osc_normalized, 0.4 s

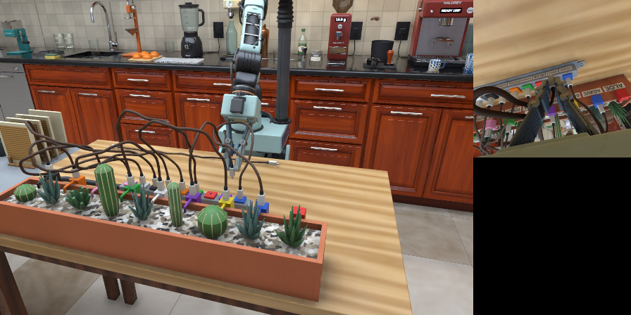R 603 119 103, 54 -1 -84, 2 100 0, 12. Base. Camera 1402 372 508, -87 -26 -42, -28 96 -2

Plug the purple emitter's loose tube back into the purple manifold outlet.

[0.293, -0.008, -0.055, 0.003, 0.009, 0.014, 1.00, 0.000, 0.000, 0.000]
